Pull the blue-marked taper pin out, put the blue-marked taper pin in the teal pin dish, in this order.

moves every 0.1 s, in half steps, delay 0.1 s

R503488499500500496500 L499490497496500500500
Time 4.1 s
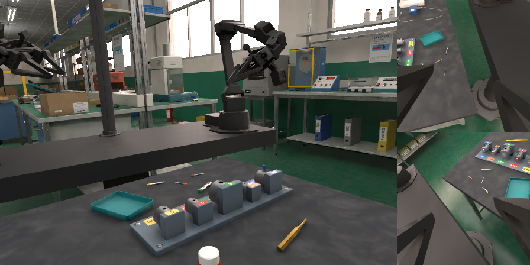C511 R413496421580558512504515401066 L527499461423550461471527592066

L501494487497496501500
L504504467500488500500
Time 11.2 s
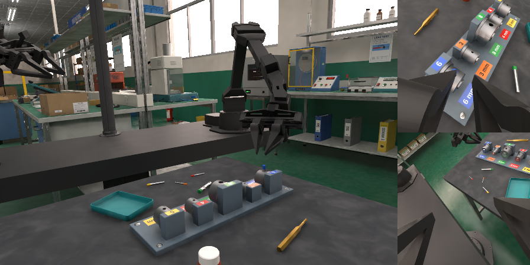C511 R413496421581558512504515401066 L537542399463562431412501548019

L514510455490490508500
L512514465
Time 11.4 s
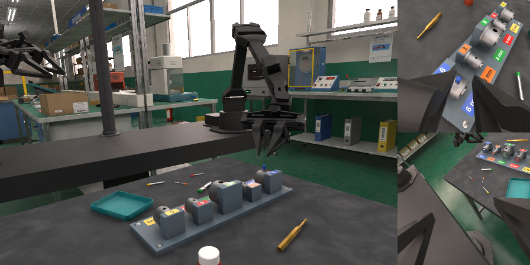C511 R413496421581558512504515401066 L537544396463561430411499546019

L511506474
L510494480492496502500
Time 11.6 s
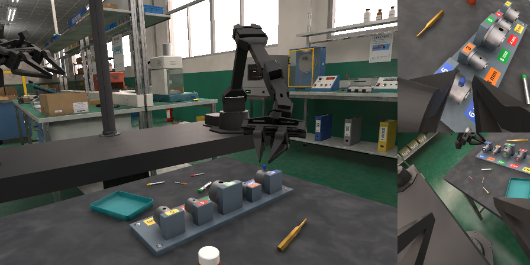C511 R413496421581558512504515401066 L537547395463560429411498545019

L508484484
hold
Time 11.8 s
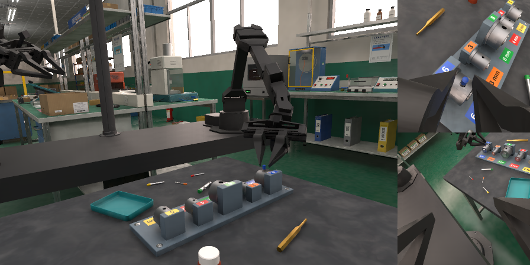C511 R413496421581558512504515401066 L537548394463559428410498544019

hold
L506486490496498500500
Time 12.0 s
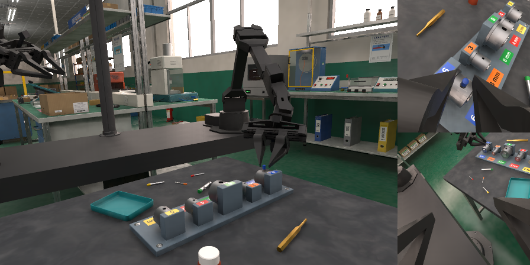C511 R413496421581558512504515401066 L538547394463559428410498544019

L507492493497498501500
L507492493
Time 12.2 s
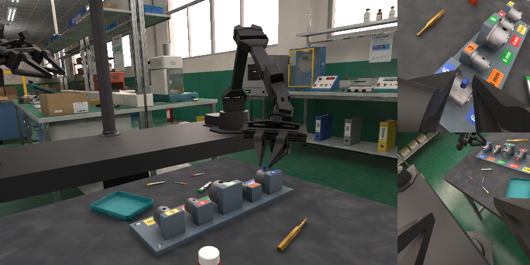C511 R413496421581558512504515401066 L538548394463559428410498544019

hold
hold
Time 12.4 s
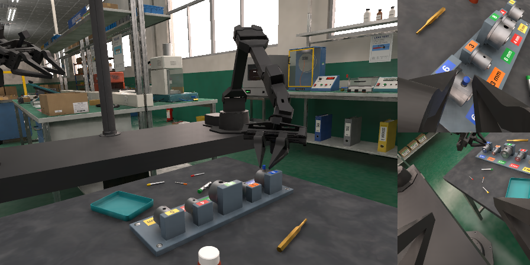C511 R413496421581558512504515401066 L538549394463559428410498544019

hold
L505488496498500499500
L504494498
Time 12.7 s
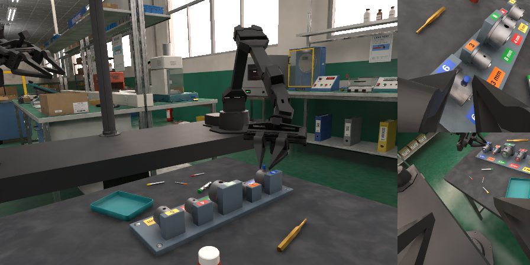C511 R413496421581558512504515401066 L538549394463560428410498544019

L503494499
hold
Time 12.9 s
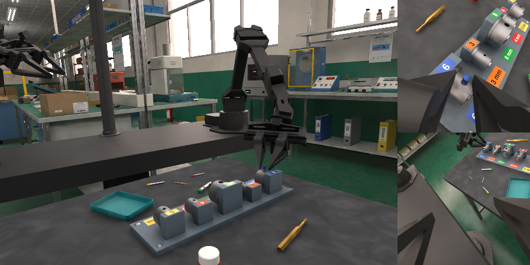C511 R413496421581558512504515401066 L538549394463560429410498544019

L504490498
hold
L504490498497498501481
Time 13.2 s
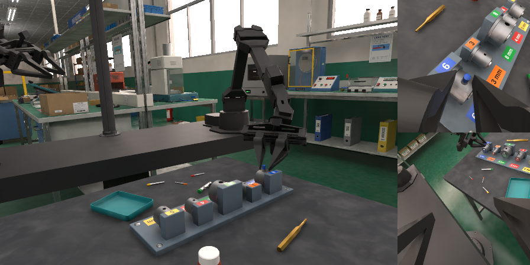C511 R413496421581558512504515401066 L538550394463560429410498544019

hold
hold
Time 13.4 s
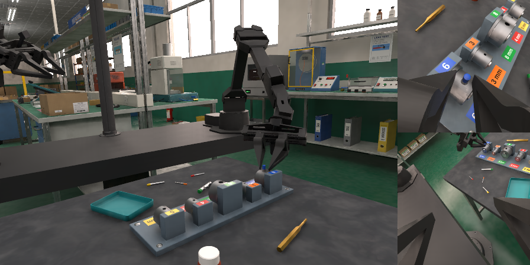C511 R413496421581558512504515401066 L537550394463560429410498544006

hold
hold
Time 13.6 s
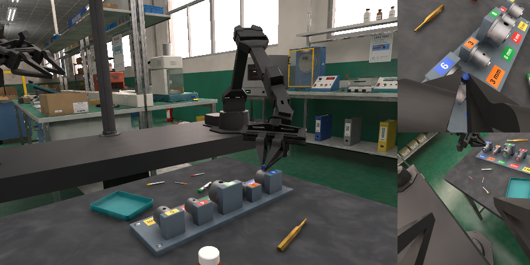C511 R413496421581558512504515401066 L537550394463560429410497544006

hold
L503476492497514498500
L499464487493530496500
L497458486490544496500
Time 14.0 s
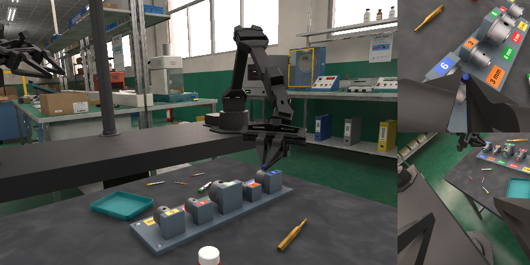C511 R413496421581558512504515401066 L537549394461560430412498547006

L498452485488548497500
L499448483488550497500
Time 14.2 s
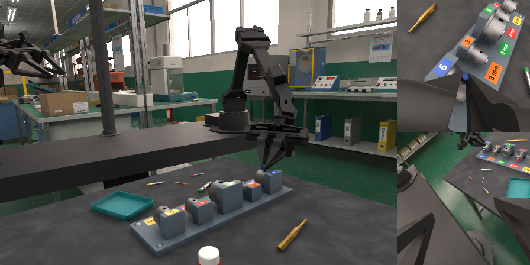C511 R413496421581558512504515401066 L537549394452560436420499560006

L500442481486548496500
L502440482485546498500
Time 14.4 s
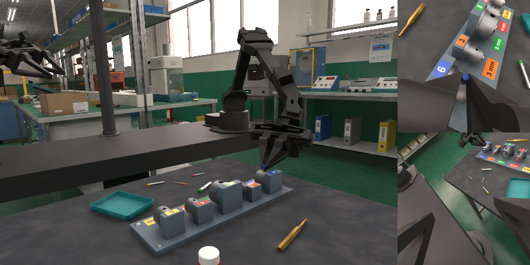C511 R413496421581558512504515401066 L537549394445560441426499568006

L503438483485538498500
L503440483487528499500
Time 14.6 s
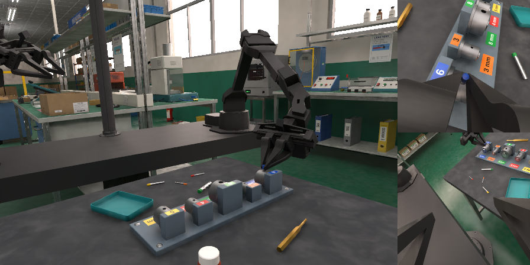C511 R413496421581558512504515401066 L536548394438560450437500578006

hold
hold
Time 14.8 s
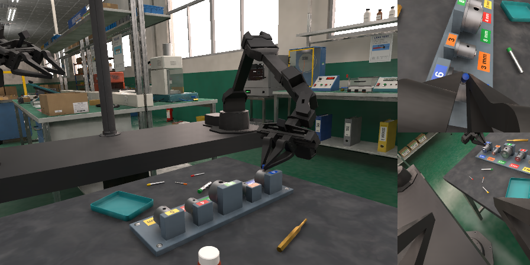C511 R413496421581558512504515401066 L536548394435560453441500581006

L495410478481492500500
L485380474476480501500
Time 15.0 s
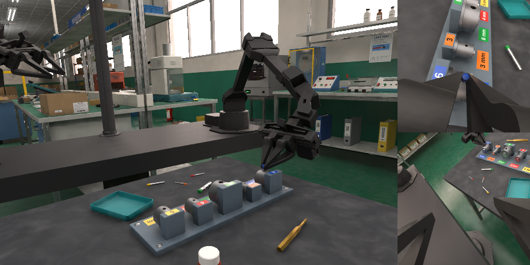C511 R413496421581558512504515401066 L536548394435560454443501582006

L484356473473472502500
L485334472468470501500
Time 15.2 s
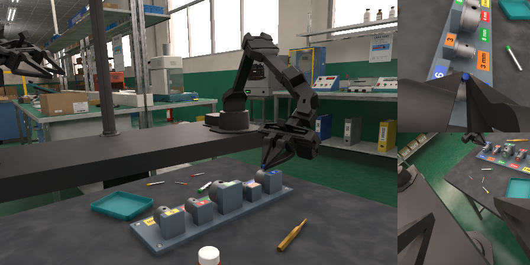C511 R413496421581558512504515401066 L536548394437560450438501579006

L488316471465472499500
L490300470462472497500
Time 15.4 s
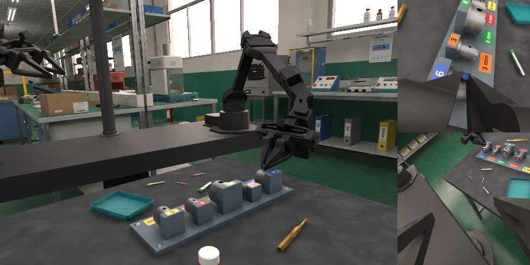C511 R413496421581558512504515401066 L536548394441560446432500574006

L492286471459472498500
L495274471457472497500
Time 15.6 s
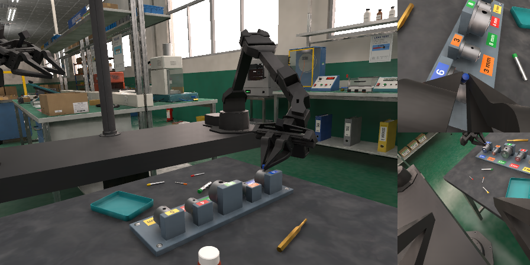C511 R413496421581558512504515401066 L537549394444560442427499569006

L501472491494506499500
hold
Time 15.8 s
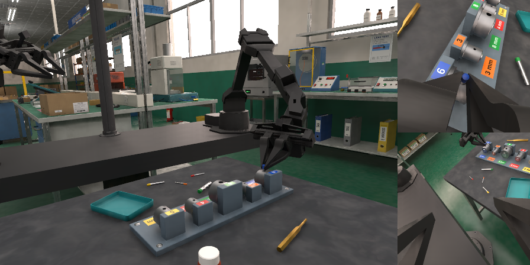C511 R413496421581558512504515401066 L537549394448560439423498564006

hold
R503488499
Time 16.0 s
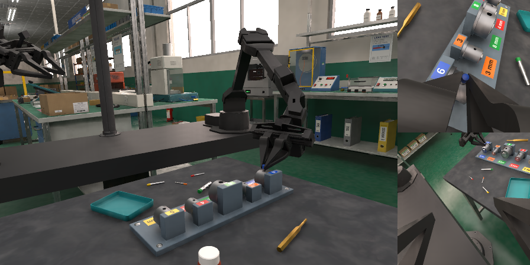C511 R413496421581558512504515401066 L536549394445560442427499568006

hold
L503462488491506499500
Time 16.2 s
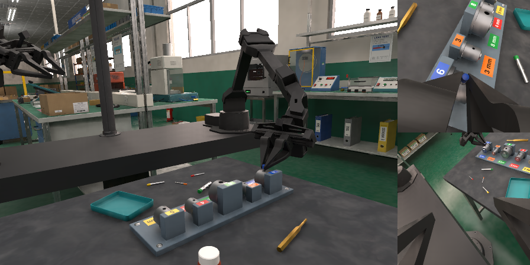C511 R413496421581558512504515401066 L536549394445560443428499569006

L504444479486512500500
L503428473483520501500
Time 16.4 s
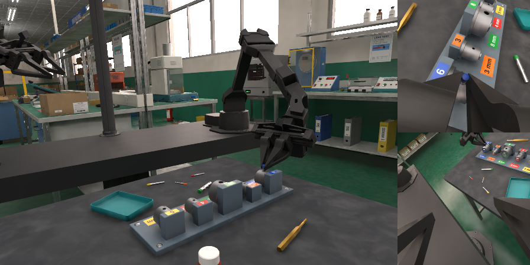C511 R413496421581558512504515401066 L536548394444560443428499570006

L502418471481524500500
L500410469478524501500
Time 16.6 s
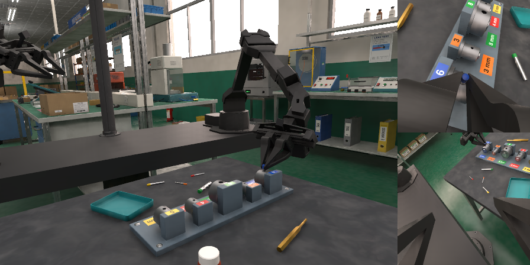C511 R413496421581558512504515401066 L536548394440560447433499574006

L497404470478522501500
L497410470480518502500
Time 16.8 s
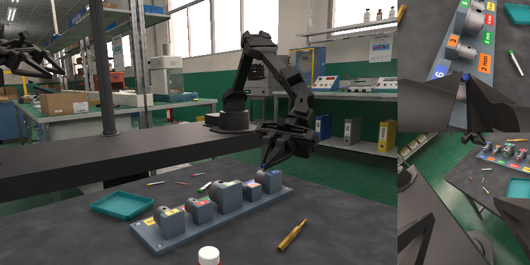C511 R413496421581558512504515401066 L536546394436559450439500579006

L499424471
L499432471483504501500
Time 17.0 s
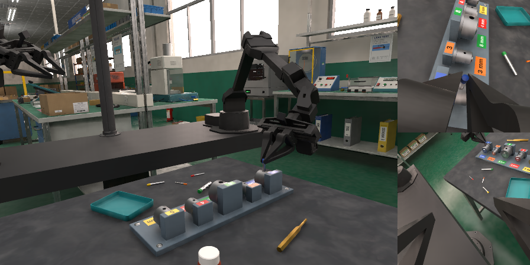C511 R413496421581558512504515401066 L536544394434559454443501582006

hold
hold
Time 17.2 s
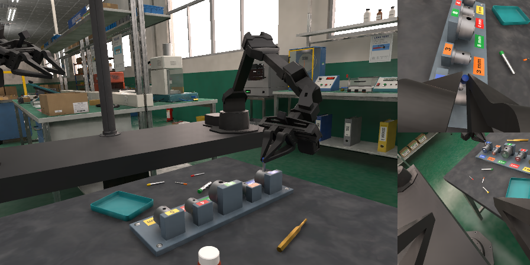C511 R413496421581558512504515401066 L536544394433558455445501583006

L504436479486494500500
L505436484487490501500
L501430487487486501500
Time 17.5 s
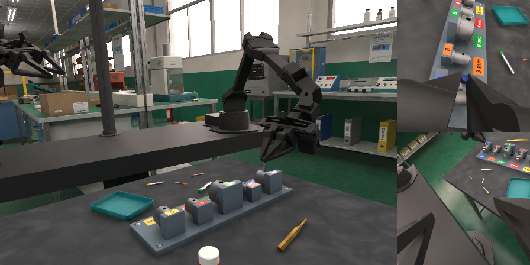C511 R413496421581558512504515401066 L536544394433558454444501583006

L496420488487482501500
L494412487488480500500
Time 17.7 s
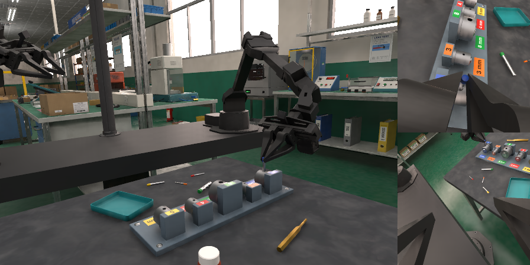C511 R413496421581558512504515401066 L536542394434558452441501581006

L495412490490480501500
L495418492491482499500
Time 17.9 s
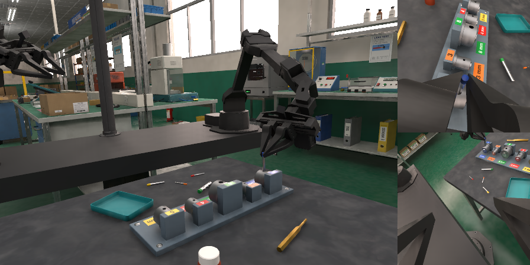C511 R413496421581558512504515401066 L535539393437558448437501577006

L498424496492486497500
L497436498
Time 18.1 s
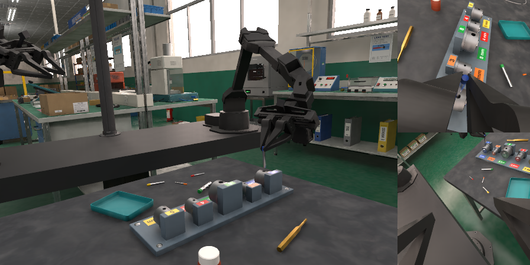C511 R413496421581558512504515401066 L536536393440558445433501574006

L495446497494496499500
hold
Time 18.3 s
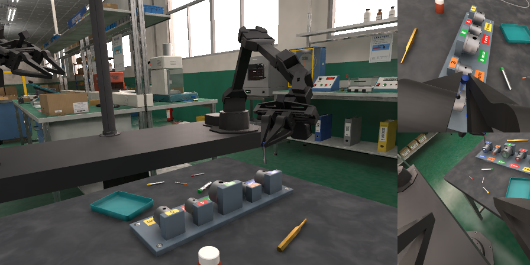C511 R413496421581558512504515401066 L536535393441558444432501573006

hold
L467454493488504490500
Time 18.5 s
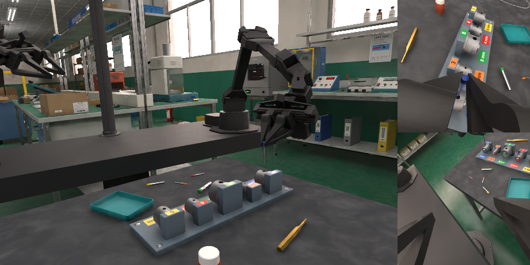C511 R413496421581558512504515401066 L536535393441558444432500573006

L436450488482508479500
L394450485476512466500
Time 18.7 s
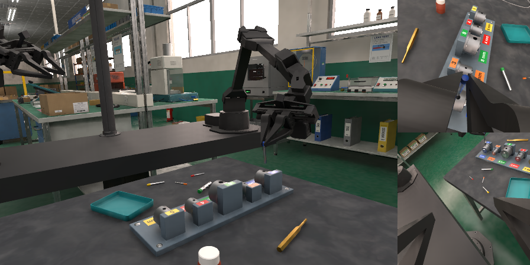C511 R413496421581558512504515401066 L534534393443559443432504573006

L362454482476516459500
L348460483475516454500
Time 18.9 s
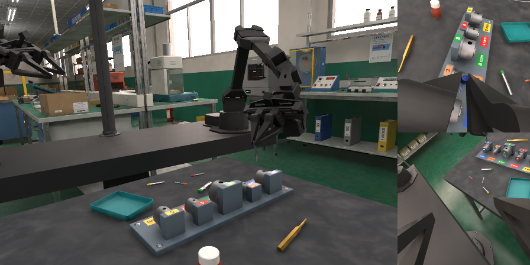C511 R413496421581558512504515401066 L525534392447562443436514575006

L350464484476514452500
L354468484476514452500
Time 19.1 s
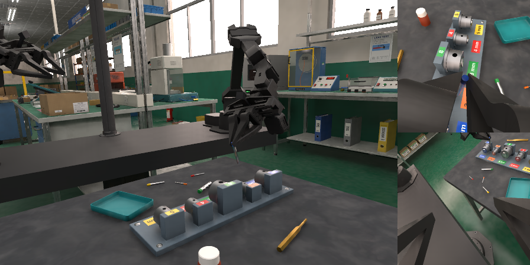C511 R413496421581558512504515401066 L513535391453567442441525577006

L360472483475514454500
L362470480473514452500
